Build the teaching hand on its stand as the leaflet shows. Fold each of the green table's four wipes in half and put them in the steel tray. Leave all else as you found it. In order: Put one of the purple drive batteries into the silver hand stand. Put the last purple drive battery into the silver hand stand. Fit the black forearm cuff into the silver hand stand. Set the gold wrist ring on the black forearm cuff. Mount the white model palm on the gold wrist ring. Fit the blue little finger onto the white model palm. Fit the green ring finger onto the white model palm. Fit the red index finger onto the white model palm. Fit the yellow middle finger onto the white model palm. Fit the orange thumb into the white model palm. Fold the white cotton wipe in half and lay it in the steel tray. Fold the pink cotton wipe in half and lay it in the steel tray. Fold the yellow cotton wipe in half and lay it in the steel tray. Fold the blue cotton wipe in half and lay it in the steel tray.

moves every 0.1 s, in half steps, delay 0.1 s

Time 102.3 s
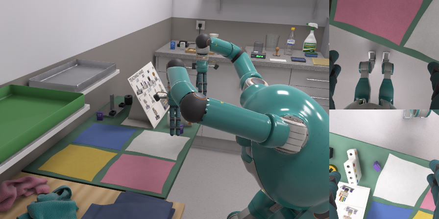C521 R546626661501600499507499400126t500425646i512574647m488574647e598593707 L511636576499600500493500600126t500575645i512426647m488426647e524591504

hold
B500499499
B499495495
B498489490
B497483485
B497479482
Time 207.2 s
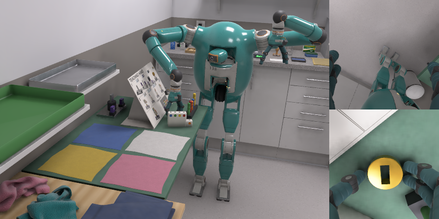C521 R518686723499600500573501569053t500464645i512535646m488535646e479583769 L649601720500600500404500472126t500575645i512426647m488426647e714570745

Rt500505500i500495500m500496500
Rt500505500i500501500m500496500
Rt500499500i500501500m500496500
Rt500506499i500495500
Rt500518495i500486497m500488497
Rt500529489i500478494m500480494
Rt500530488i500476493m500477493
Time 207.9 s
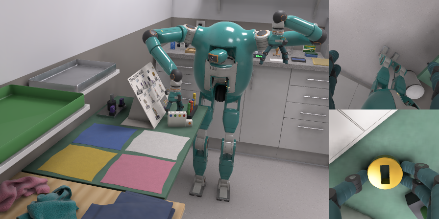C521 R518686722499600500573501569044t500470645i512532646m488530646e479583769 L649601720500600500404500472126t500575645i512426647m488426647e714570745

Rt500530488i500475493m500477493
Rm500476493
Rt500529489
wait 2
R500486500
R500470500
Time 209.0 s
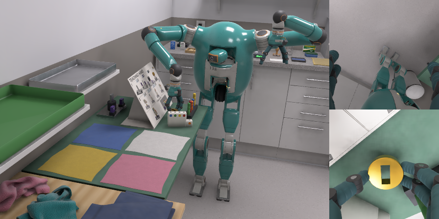C521 R517674722500600500573500568043t500471645i512532646m488530646e476575773 L649601720500600500404500472126t500575645i512426647m488426647e714570745

R489410502500506500500e489450528
R486408503501506498500e487454530
R481410504501506498500
R477416506502508501500
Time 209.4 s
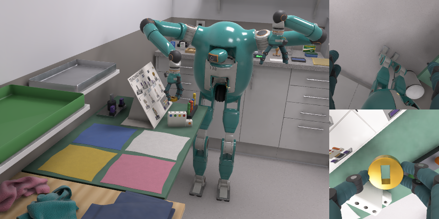C521 R515654723501600500575500566043t500471645i512532646m488530646e473565779 L649601720500600500404500472126t500575645i512426647m488426647e714570745

R471412505500512500500
R464414507500516500500
R456416512500516500500
R449416512500516500500
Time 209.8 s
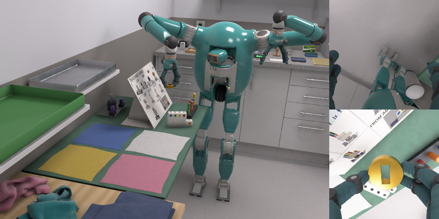C521 R508636724500600500582500558043t500471645i512532646m488530646e470558789 L649601720500600500404500472126t500575645i512426647m488426647e714570745

R444426513502516501500
R438432514502518501500e491480539
R435444515500520500500e492482538
R432456515500520500500
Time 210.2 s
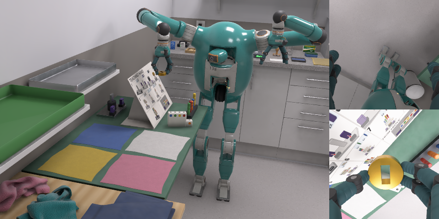C521 R495620727500600500588500547043t500471645i512532646m488530646e468554798 L649601719500600499404500472126t500575645i512426647m488426647e714570745

R427466517500520500500
R420468517500522500500
R414472518500524500500
R410478517500524500500
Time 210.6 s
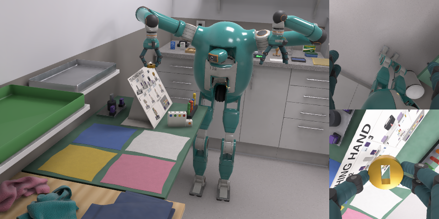C521 R478612731501600500595499532043t500471645i512532646m488530646e465554806 L649601719500600500404500472126t500575645i512426647m488426647e714570745

R410484517502524501500
R411492516502524501500
R412504514500526500500
R410518513500526500500
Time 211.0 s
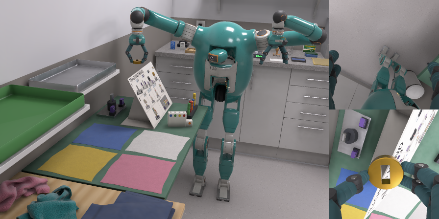C521 R458610734501600500599499514043t500471645i512532646m488530646e464556809 L649601720500600500404500472126t500575645i512426647m488426647e714570745

R410532513501526503500e496508495
R414542511501526503500e499508490
R428548508499526502500
R441554507500524500500
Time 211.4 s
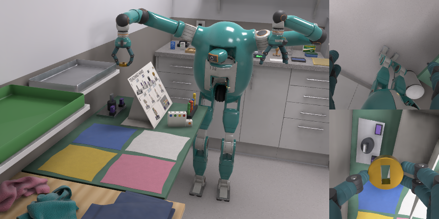C521 R439617737501600500600499494043t500471645i512532646m488530646e463559807 L649601720500600500404500472126t500575645i512426647m488426647e714570745

R455560504500518500500
R464566500499512502500
R469576499499510502500
R474582500500508500500
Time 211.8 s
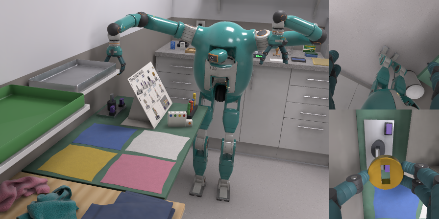C521 R429632737500600500598499481043t500471645i512532646m488530646e462565803 L649601720500600500404500472126t500575645i512426647m488426647e714570745

R481582500500508500500
R488574500499508502500
R494558501499506502500
R497540501
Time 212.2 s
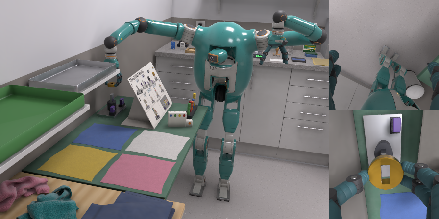C521 R426649737500600500597500475043t500471645i512532646m488530646e462572800 L649601719500600500404500472126t500575645i512426647m488426647e714570745

R500520500
hold
hold
R500498500
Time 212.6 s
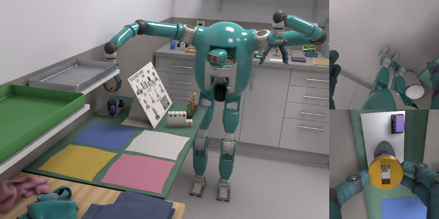C521 R426653737500600499597500474043t500471645i512532646m488530646e462573799 L649601720500600500404500472126t500575645i512426647m488426647e714570745

R500500500
R500504500
R500508500
R500510500
R500510500
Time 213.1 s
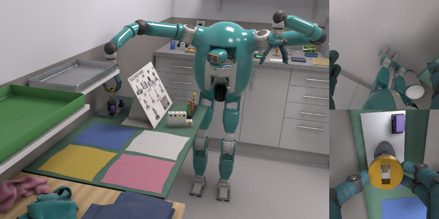C521 R426655737500600499597500474043t500471645i512532646m488530646e462574799 L649601720500600500404500472126t500575645i512426647m488426647e714570745

R500510500
R500510500
R500508500
R500506500
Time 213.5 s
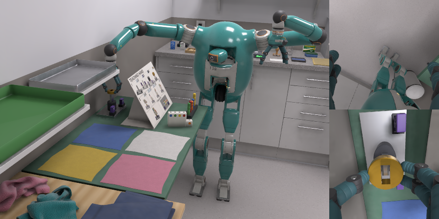C521 R426657737500600500597500474043t500471645i512532646m488530646e462575798 L649601720500600500404500472126t500575645i512426647m488426647e714570745

R500506500
R500506500
R500504500
R500504500
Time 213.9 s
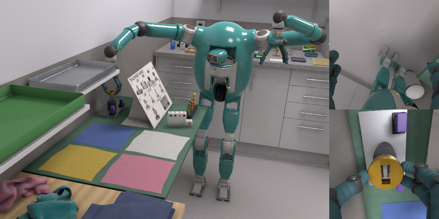C521 R426659737500600500597500474043t500471645i512532646m488530646e462575798 L649601720500600500404500472126t500575645i512426647m488426647e714570745

R500506500
R500506500
R500506500
R500508500
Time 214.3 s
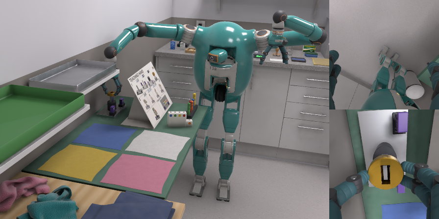C521 R426660737500600500597500474043t500471645i512532646m488530646e462576798 L649601720500600500404500472126t500575645i512426647m488426647e714570745

R500510500
R500510500
R500510500
R501510498
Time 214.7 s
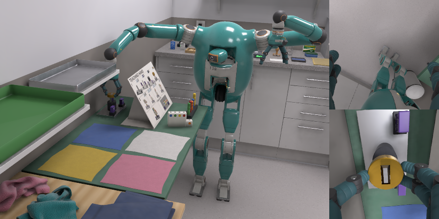C521 R425663737500600500597500474043t500471645i512532646m488530646e462577797 L649601720500600500404500472126t500575645i512426647m488426647e714570745

R501510498
R500510500
R500510500
R500510500
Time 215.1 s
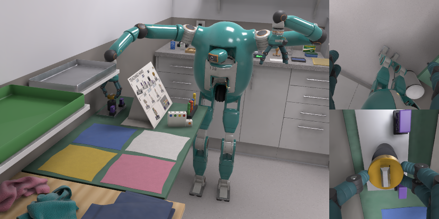C521 R425665737500600500597500474043t500471645i512532646m488530646e462579796 L649601720500600500404500472126t500575645i512426647m488426647e714570745

R500510500
R500510500
R500510500
R500510500
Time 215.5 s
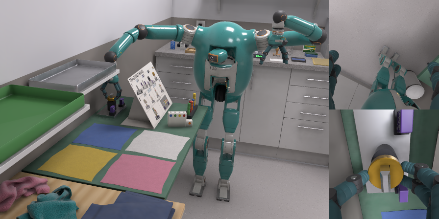C521 R425667737500600499597500474043t500471645i512532646m488530646e462580796 L649601720500600500404500472126t500575645i512426647m488426647e714570745

R500510500
R500508500
R500506500
R500504500
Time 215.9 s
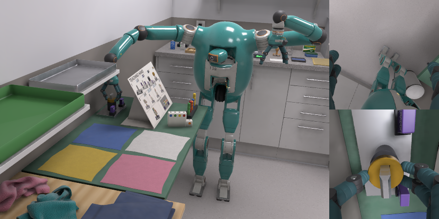C521 R425670737500600500597500474043t500471645i512532646m488530646e462581795 L649601720500600500404500472126t500575645i512426647m488426647e714570745

R500506500
R500508500
R500500500
hold
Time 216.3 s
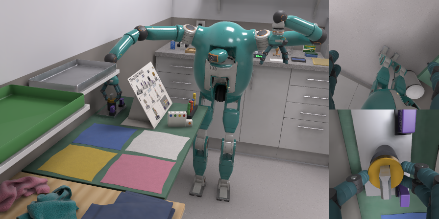C521 R426670737500600499597500474043t500471645i512532646m488530646e462581795 L650601720500600500404500472126t500575645i512426647m488426647e714570745

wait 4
Rt500523493i500479495m500481495
Rt500509498i500492499m500492499
Rt500499500i500501500m500501500
Rt500498500i500502500m500502500
Rt500497500i500503500m500503500
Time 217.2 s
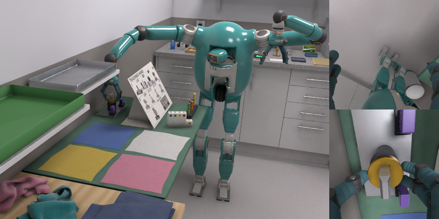C521 R426670737500600500597500474047t500468645i512534647m488532646e462581795 L650601720500600500404500472126t500575645i512426647m488426647e714570745

Rt500497500i500504500m500504500
Rt500492500i500507500m500507500
Ri500504500m500505500
hold
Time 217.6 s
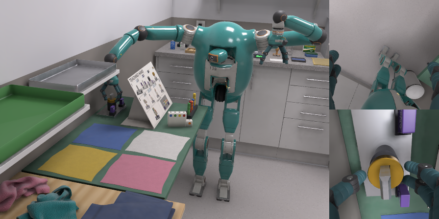C521 R426670737500600500597500474060t500462645i512539647m488538646e462581795 L649601720500600500404500472126t500575645i512426647m488426647e714570745

hold
hold
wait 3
R500486500
R500470500
